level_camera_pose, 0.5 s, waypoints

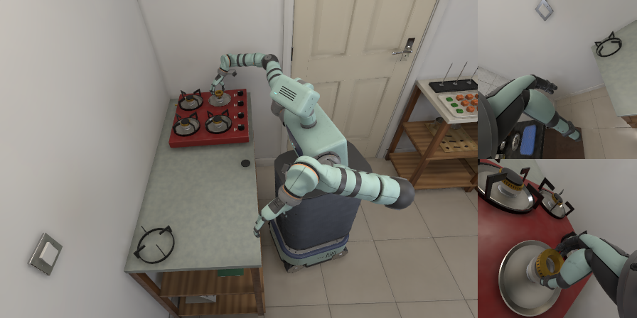R -223 994 1502, 0 100 0, -86 0 -50, 48, tips 13 8 104, 21 70 105, 6 69 105. L 25 733 411, 0 100 0, 87 0 50, 81, tips 13 10 103, 18 -89 104, 3 -90 105. Base. Camera 1118, -7 73 68, 100 9 0
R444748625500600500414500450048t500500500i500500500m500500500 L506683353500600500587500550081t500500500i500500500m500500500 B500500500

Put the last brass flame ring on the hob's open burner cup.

R444753626500600500414500449034t501513499i498493500m500493499 B500500499
